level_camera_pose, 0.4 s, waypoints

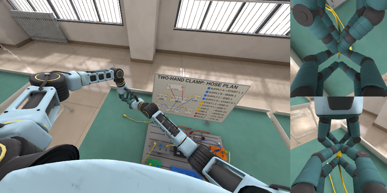R -102 579 383, -60 51 62, 72 1 69, 0, tips 19 -1 131, 19 7 133, -19 5 132, -19 -5 132. L -133 601 417, 19 96 -19, -71 0 -70, 8, tips 18 13 130, 19 -11 131, -19 -6 131, -19 7 131. Base. Camera 779, 0 81 59, 100 0 0
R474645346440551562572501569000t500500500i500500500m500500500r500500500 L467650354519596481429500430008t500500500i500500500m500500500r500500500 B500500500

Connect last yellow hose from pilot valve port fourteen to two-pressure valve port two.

Rt500533472i500453453m500454454r500546454 L467650354519596481429500430025t500509500i500492500m500487500r500512500
